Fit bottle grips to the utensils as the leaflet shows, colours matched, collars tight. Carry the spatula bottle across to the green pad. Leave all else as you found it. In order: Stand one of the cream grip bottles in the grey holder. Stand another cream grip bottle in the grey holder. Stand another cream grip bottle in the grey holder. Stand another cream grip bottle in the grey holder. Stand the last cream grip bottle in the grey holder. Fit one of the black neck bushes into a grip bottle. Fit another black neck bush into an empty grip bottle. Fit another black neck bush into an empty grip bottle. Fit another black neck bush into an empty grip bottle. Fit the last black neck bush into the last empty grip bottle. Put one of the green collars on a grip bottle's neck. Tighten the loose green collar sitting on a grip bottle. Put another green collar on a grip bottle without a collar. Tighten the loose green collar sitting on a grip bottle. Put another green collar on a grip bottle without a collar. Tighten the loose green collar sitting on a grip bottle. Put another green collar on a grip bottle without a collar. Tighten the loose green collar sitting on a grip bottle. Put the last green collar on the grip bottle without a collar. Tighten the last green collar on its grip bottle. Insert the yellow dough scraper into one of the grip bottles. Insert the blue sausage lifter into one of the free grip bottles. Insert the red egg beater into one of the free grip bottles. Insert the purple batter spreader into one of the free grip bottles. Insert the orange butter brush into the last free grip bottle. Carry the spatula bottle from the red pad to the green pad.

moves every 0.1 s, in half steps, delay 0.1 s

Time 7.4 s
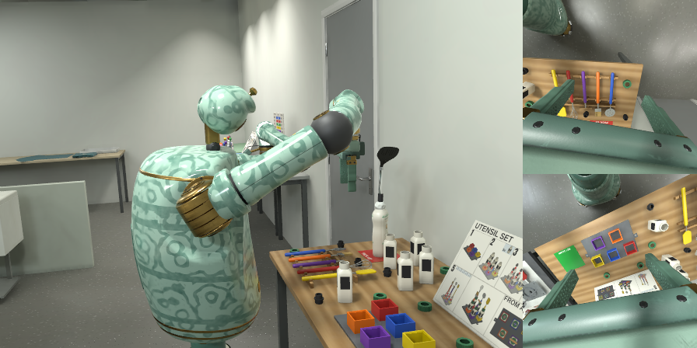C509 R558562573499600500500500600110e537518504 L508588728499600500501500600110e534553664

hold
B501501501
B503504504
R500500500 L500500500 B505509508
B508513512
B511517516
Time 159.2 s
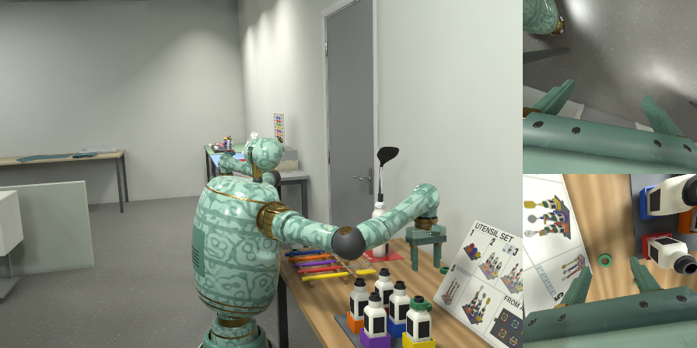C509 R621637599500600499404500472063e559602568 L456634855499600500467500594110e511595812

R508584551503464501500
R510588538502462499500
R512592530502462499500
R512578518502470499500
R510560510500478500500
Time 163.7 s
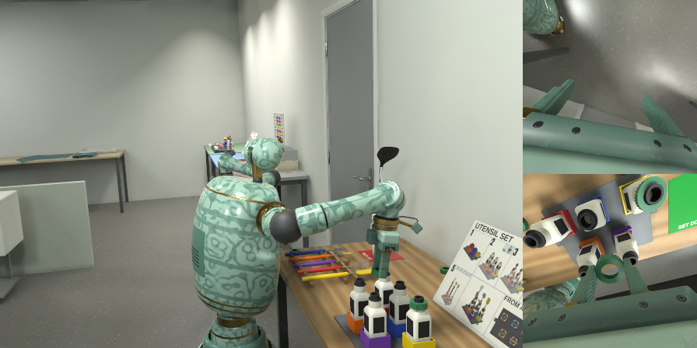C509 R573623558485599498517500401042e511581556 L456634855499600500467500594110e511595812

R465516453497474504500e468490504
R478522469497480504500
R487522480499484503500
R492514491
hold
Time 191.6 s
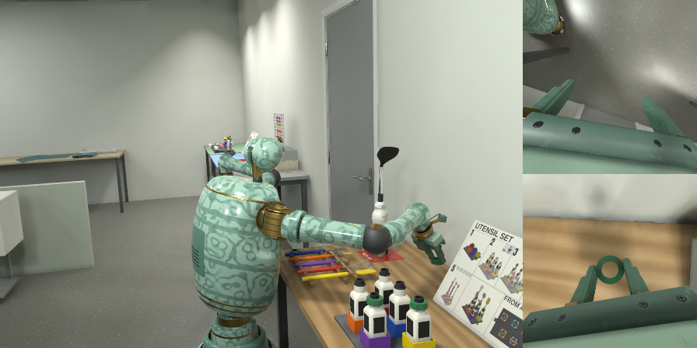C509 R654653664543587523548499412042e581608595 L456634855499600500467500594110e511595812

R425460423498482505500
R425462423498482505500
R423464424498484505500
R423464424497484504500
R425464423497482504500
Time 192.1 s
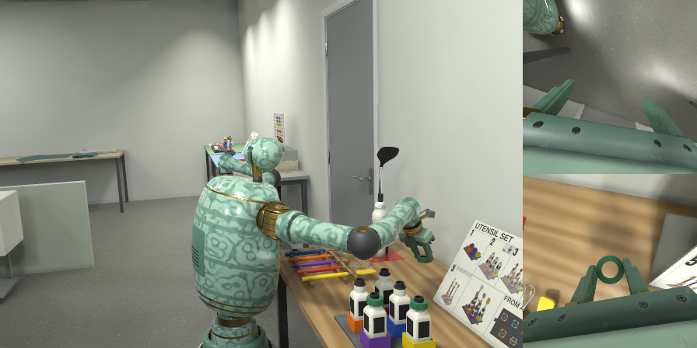C509 R634643644537589527561500421042e565603573 L456634855499600500467500594110e511595812

R424464421497482506500
R423464424497482506500
R422464422497482504500
R424466421497482504500
R424466421497482504500
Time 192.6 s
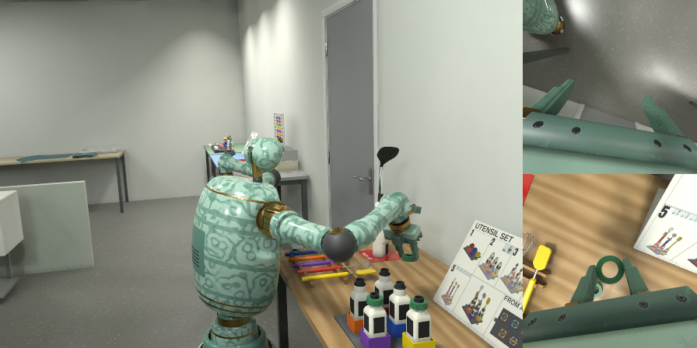C509 R615634624530591530573499431042e543599559 L456634855499600500467500594110e511595812

R422466422497482504500
R422468422497482504500e411498476
R422470422497482504500
R423472419497482504500
R423474419496484505500
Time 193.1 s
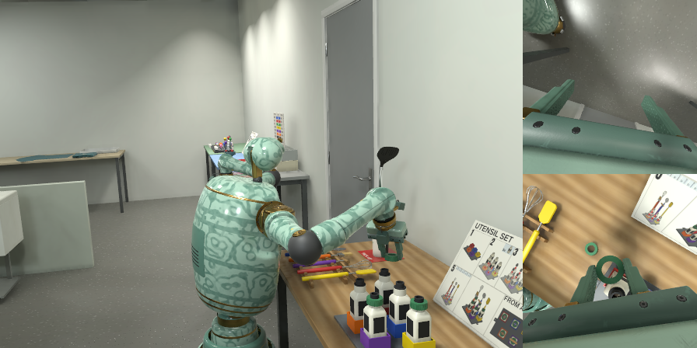C509 R593625601522592533583500445042e519597553 L456634855499600500467500594110e511595812

R423476419495484503500e415490499
R420480419497482502500e416488506
R420486419497482502500e415484511
R423494419496482505500e421478514
R434506431497484504500
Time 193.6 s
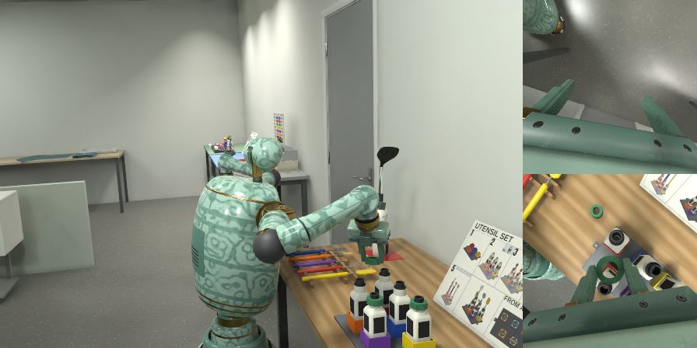C509 R573621581516593532591499458042e496594555 L456634855499600500467500594110e511595812

R449518446497488502500
R466528464497492502500
R478530478498494501500
R491520489498496501500
hold
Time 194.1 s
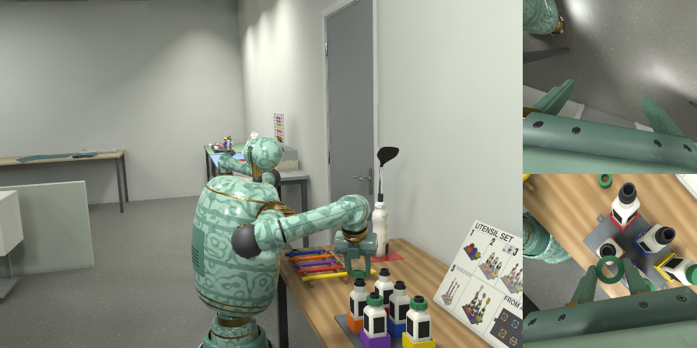C509 R565626572512594532594500465042e488592558 L456634855499600500467500594110e511595812

R500500500
hold
R499500503
R505500518
R511500535501500497500
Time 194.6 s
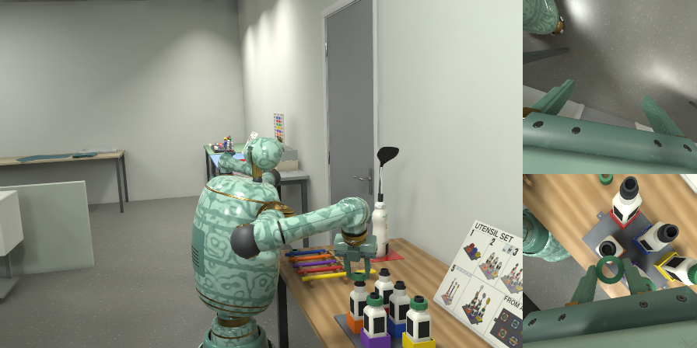C509 R565627572512594532594500465042e488592557 L456634855499600500467500594110e511595812

R511504540500498491500e501528497
R509512532499498487500
R505522520500500488500
R501526511500500491500
R500522504
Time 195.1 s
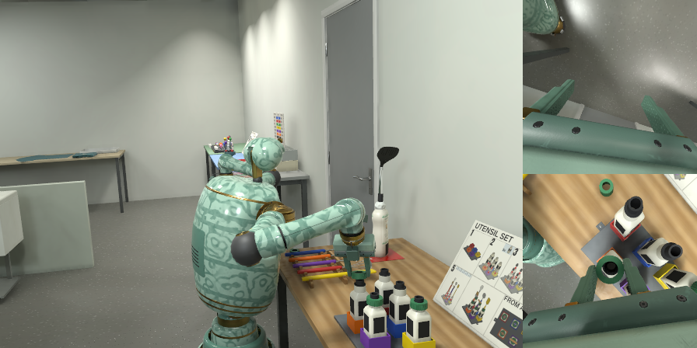C509 R567630580519593531594492466042e487599557 L456634855499600500467500594110e511595812

R500512500
R500506496503500501500
R501502493505500502500
R501500493512500500500
R500502496517500502500
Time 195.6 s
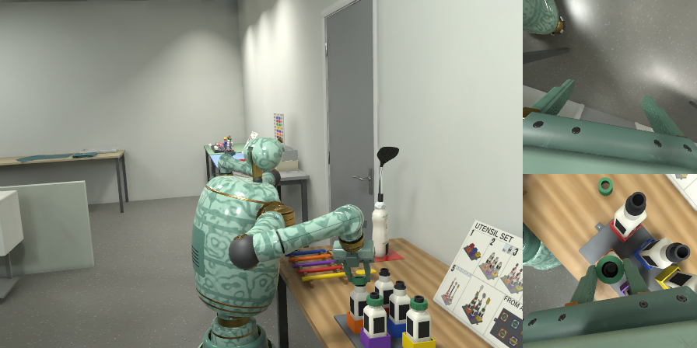C509 R567633580520592535594493466042e486600558 L456634855499600500467500594110e511595812

R501502497518500504500
R500502500517500502500
R500502500520500503500
R497502499524500505500e508516498
R498502501518500504500
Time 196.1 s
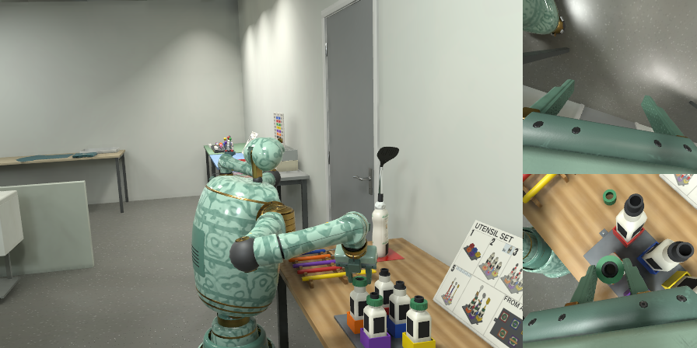C509 R567634579517585549594501465042e487602557 L456634855499600500467500594110e511595812

R500504504505500502500
R497504504490500499500
R498502501482500496500
R499500498487500498500
hold
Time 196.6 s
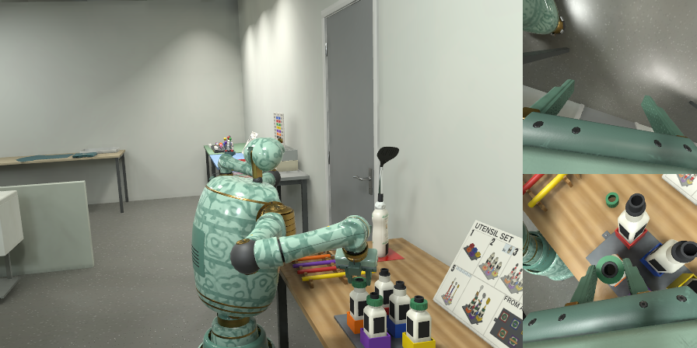C509 R567634580518586547594500465042e487602557 L456634855499600500467500594110e511595812

hold
R500500500500500500511
hold
hold
hold
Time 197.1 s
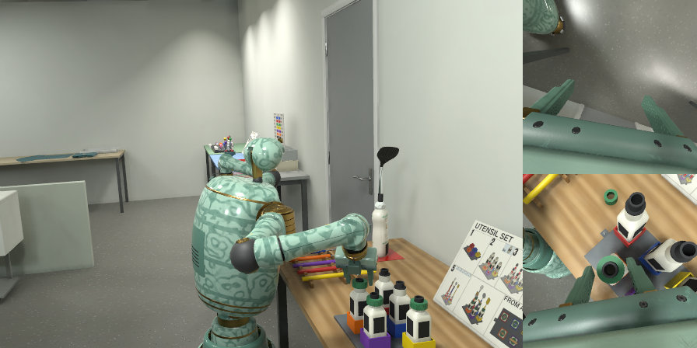C509 R567635580517587547594500465053e487602557 L456634855499600500467500594110e511595812

hold
R500500500492500502500
R499500498482500505500
R499500498475500509500
R499502498470500512500
R499504498466500512500
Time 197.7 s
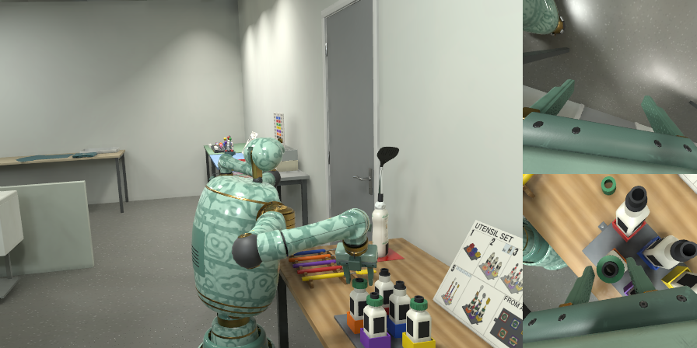C509 R567635580512594532594500465053e490597557 L456634855499600500467500594110e511595812

R499504498466500512500
R499504498467500511500e531472494
R499506498467500511500
R499504498475500509500
R499502498483500507460
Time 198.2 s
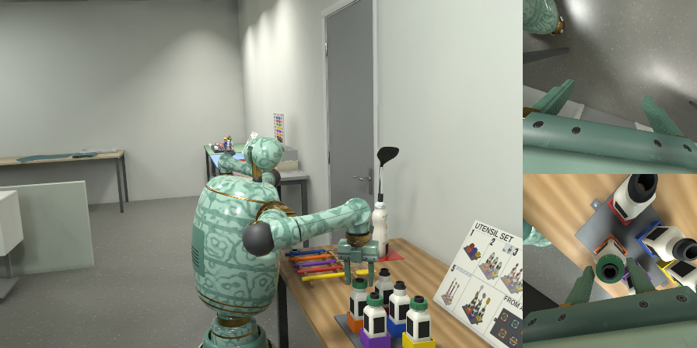C509 R567636579502600504594500465053e497589555 L456634855499600500467500594110e511595812

R499500498490498503460
R499500498497496502460
R499500498500498500490
R500500500500500500490
R500500500500500500490
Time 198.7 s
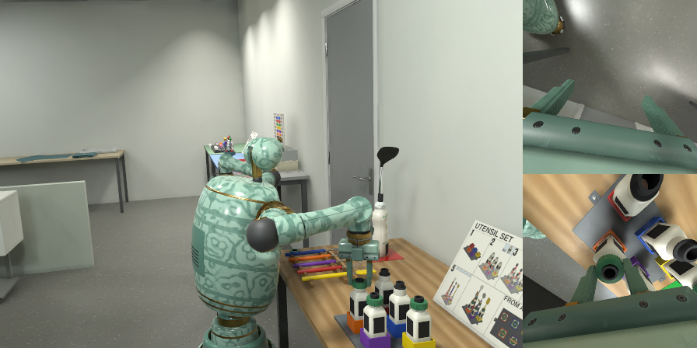C509 R567636579500600500594500467042e499588555 L456634855499600500467500594110e511595812

hold
hold
hold
R500502500500514500500
R500504500500536500500
R500504500500570500500e503522496
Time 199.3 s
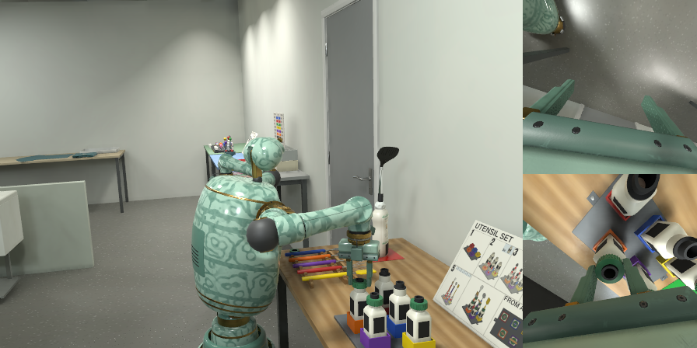C509 R567636579500600500590500456042e499588555 L456634855499600500467500594110e511595812

R500504500502598499500
R500504500502612499500
R498504501501614502500e504526495
R498504501501616502500
R498504501503616501500
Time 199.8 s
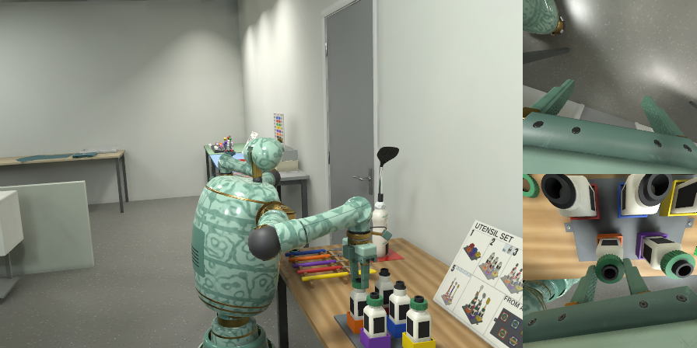C509 R567637579500600499516499401042e500594554 L456634855499600500467500594110e511595812

R498504501503616501500e505528497
R498504501503616501500
R500504500503616501500e508532498
R500504500503616501500
R500504500502616499500e509532500
